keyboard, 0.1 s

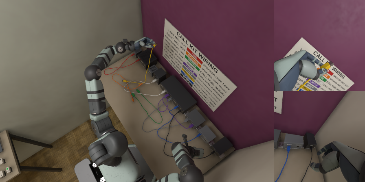R 264 1203 136, 6 97 22, 98 -1 -21, 17, tips 12 19 104, 13 60 105, 6 37 63, -8 34 56. L 20 855 686, 82 -10 -56, -57 0 -82, 3, tips 14 -27 104, 13 -48 106, 5 -37 53, -9 -36 47. Base. Camera 1411, -8 91 42, 100 9 0

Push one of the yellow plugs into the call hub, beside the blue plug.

R> x1 L> a1 r25 s11 k2 e2 l2 x3
